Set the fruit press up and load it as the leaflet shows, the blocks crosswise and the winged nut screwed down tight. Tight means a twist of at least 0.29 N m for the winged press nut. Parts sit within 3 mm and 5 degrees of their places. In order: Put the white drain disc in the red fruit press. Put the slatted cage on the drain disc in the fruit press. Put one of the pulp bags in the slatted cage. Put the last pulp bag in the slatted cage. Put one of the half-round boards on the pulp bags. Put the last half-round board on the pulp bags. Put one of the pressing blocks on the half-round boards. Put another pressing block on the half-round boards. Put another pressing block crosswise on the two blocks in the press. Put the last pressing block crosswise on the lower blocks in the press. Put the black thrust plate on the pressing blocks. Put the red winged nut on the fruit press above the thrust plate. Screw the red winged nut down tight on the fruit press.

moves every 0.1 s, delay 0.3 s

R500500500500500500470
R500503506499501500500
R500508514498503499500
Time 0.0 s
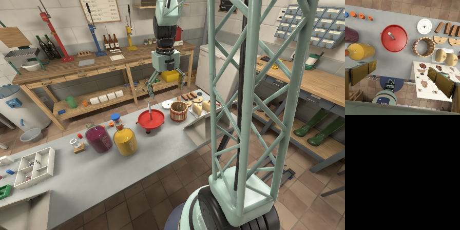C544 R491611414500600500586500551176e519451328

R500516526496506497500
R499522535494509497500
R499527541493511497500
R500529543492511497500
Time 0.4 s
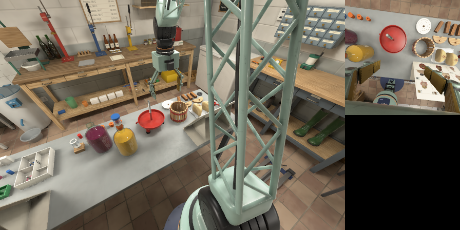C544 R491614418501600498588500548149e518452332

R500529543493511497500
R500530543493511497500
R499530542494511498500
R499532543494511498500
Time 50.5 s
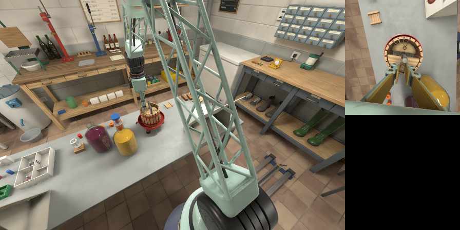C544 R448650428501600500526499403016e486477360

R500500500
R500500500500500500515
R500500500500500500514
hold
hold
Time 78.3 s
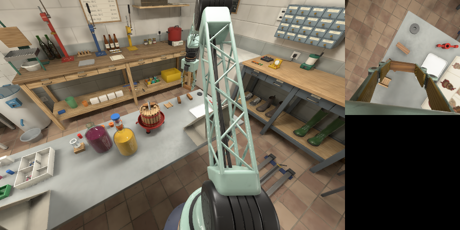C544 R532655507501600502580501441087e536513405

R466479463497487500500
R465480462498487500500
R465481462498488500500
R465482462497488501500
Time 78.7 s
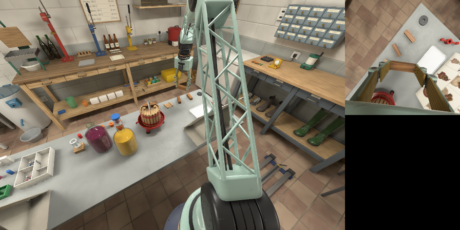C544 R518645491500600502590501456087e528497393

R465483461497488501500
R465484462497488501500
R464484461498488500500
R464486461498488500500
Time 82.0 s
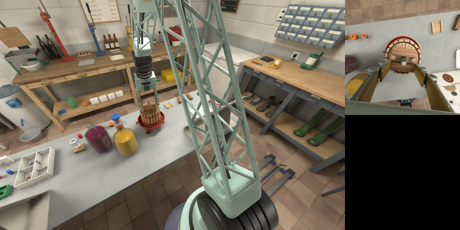C544 R459648424500600499596500527087e493473357

R500500500500500500513
R500500500
hold
hold
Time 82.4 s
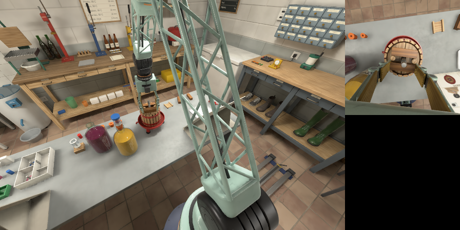C544 R459650424500600500596500527087e492474359

hold
R500490501500497500500
R501478502500493500500
R505464506500490500500
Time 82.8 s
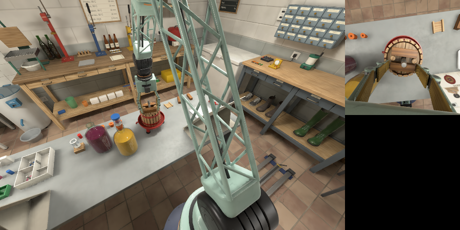C544 R459650424500600500596500527100e493474359

R509458513500487500508
R515460522500485500500
R520467531500485500500
R525480538499485499500
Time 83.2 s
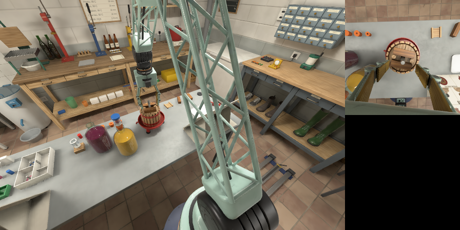C544 R460639426500600500592500538100e496470354

R528490542499485499500
R529500544500485499500
R530507544501485499500
R529512543501485499500
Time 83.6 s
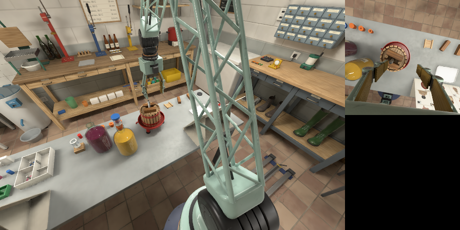C544 R469626440499600500581501559108e503467354

R529516543501485499500
R528519542502485500500
R528522541502485500500
R527525540502485499500
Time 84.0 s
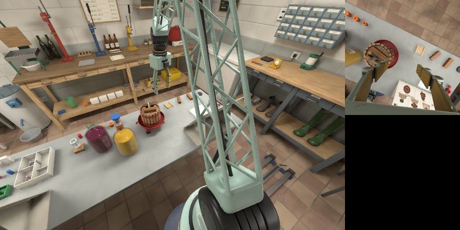C544 R481629459500600498565502576108e508475366

R526527539503485499500
R526528538503485500500
R526529537502485500500
R525533536502485499500
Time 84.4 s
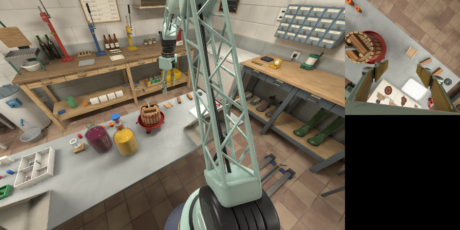C544 R493639476500600498546502589108e513487381

R523535535503485499500
R523536534503485500500
R522539532503485500500
R520541529503485500500
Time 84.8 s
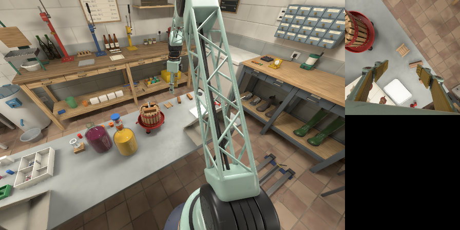C544 R503651492500600498524502597108e518501394

R517542525503485500500
R513540519503487500500
R509535513502490499500
R505525507502493499500
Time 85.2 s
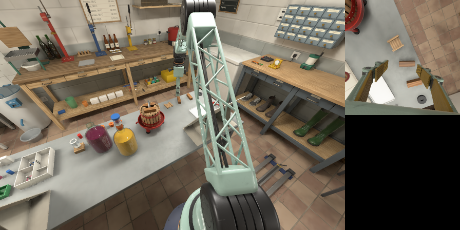C544 R512668505499600498501502600108e523518406

R502516503503495500500
R501508500
hold
hold
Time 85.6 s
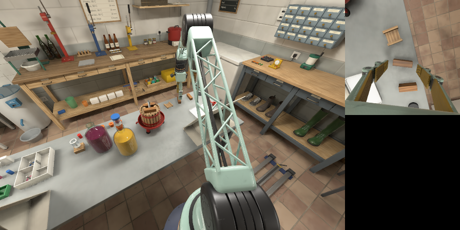C544 R515681510500600498486502599108e525530413

hold
hold
hold
hold
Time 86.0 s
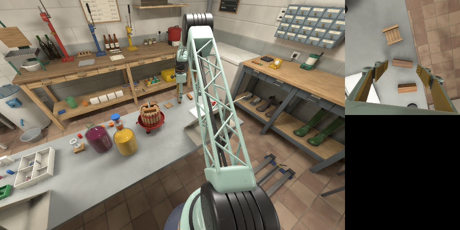C544 R515682510500600500485500599108e525530413

R500507500
R500515500
R500521501
R500520501
R500515500500500500500
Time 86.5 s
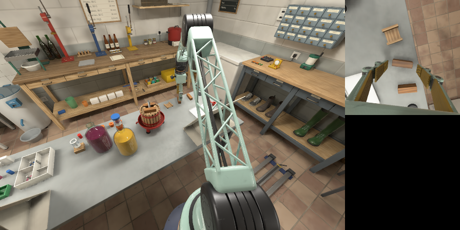C544 R515684510500600500486500599108e525530414

R500511499500500500464
R500505500
R500502500
R500501500
